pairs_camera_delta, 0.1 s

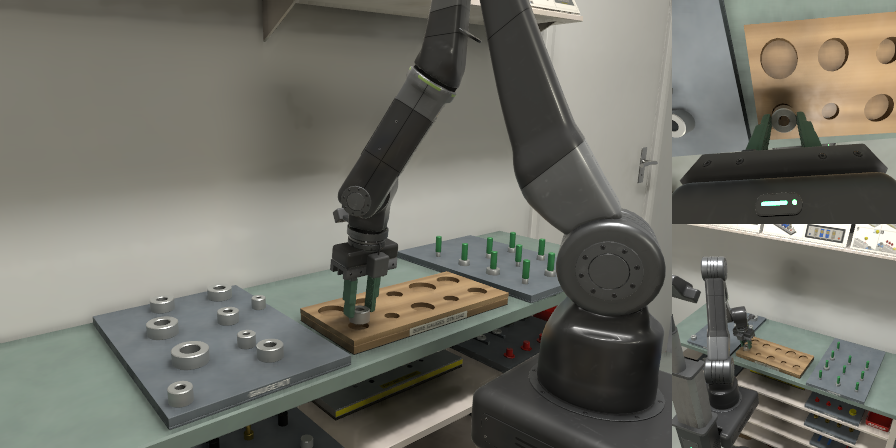R 42 147 955, -8 94 34, 81 -14 56, 36. Base. Camera 420, 0 -97 -23

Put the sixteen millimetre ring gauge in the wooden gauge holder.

position x=+0 y=+4 z=+0 rotation rx=+0.0 ry=+0.0 rz=+0.1 grip=-13 | base forward=+0 left=+0 turn_left=+0.0
